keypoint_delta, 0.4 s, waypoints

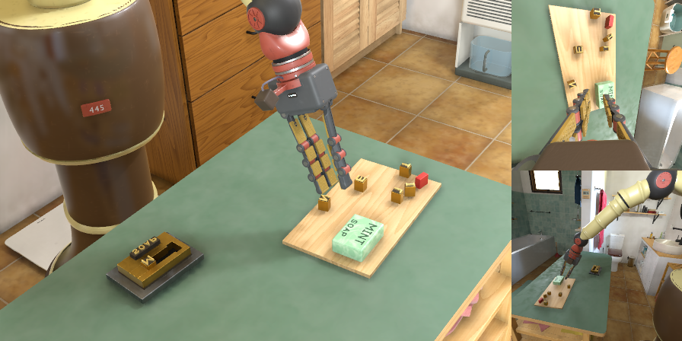R 76 691 944, 29 91 -30, 73 -41 -54, 26. Camera 1592, -4 58 81, 100 7 0

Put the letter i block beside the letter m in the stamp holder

R635517504429504572437541569
